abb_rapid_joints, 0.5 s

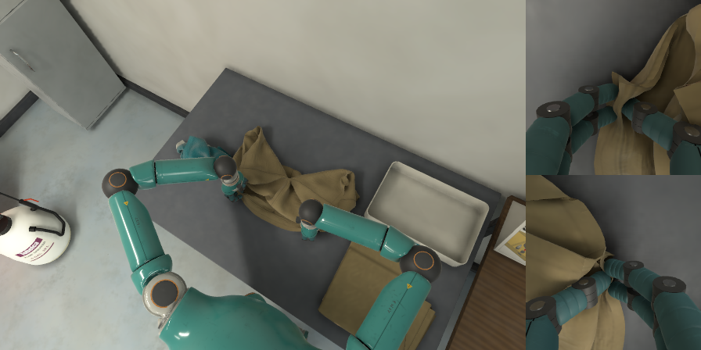R joints 109 44 -81 109 88 -82 -102, 437 -29 19, 1 -1 -100, -99 -17 -1, 0, tips 0 -11 144, 12 0 146, -12 2 146. L joints 108 80 -91 113 -86 72 39, 470 263 18, 0 0 -100, 96 -30 0, 0, tips 0 14 145, 12 -3 147, -12 -3 146. Torso joints 393. Base. Camera 171 -95 1170, 32 24 -92, 40 -91 -10
T_ROB_R: MoveAbsJ [109.3,44.4,-81.2,108.5,87.9,-82.5,-101.5], vmax, fine, tool0;
T_ROB_R: g_MoveTo 0.0;
T_ROB_R: Set_thumb [0.0,-11.2,144.1];
T_ROB_R: Set_index [11.5,-0.4,146.3];
T_ROB_R: Set_middle [-11.5,1.8,146.0];
T_ROB_L: MoveAbsJ [107.7,80.5,-90.6,113.4,-86.4,72.0,38.6], vmax, fine, tool0;
T_ROB_L: g_MoveTo 0.0;
T_ROB_L: Set_thumb [0.0,13.9,144.8];
T_ROB_L: Set_index [11.5,-3.3,147.1];
T_ROB_L: Set_middle [-11.5,-2.9,145.9];
Set_torso [392.5];
Set_base [0.0,0.0,0.0];

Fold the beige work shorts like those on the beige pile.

T_ROB_R: MoveAbsJ [111.0,45.2,-81.0,109.2,90.2,-83.0,-100.3], vmax, fine, tool0;
T_ROB_R: g_MoveTo 0.4;
T_ROB_R: Set_thumb [0.0,16.0,127.7];
T_ROB_R: Set_index [11.5,-23.2,131.1];
T_ROB_R: Set_middle [-11.5,-19.9,132.4];
T_ROB_L: MoveAbsJ [109.0,81.8,-89.9,114.6,-85.2,73.7,40.1], vmax, fine, tool0;
T_ROB_L: Set_thumb [0.0,-16.3,127.3];
T_ROB_L: Set_index [11.5,22.7,131.6];
T_ROB_L: Set_middle [-11.5,19.6,132.2];
